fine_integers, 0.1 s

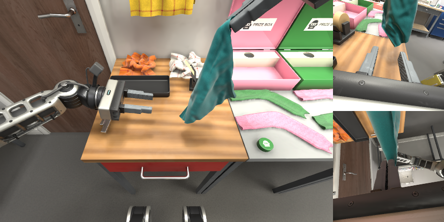R 385 -118 1146, 0 71 -71, -100 -5 -5, 2. L 394 52 927, 0 -98 -17, -100 0 1, 40. Base. Head 0 52. Camera 115 0 1247, 62 0 -79, 0 -100 0
38460,-11770,114639,-18152,16854,6967,172,39430,5248,92735,13418,-13288,11186,4025,0,0,0,4,9076

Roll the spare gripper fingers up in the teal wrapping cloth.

38465,-11779,114637,-18153,16852,6969,0,39439,5257,92736,13421,-13293,11186,4025,0,0,0,4,9081
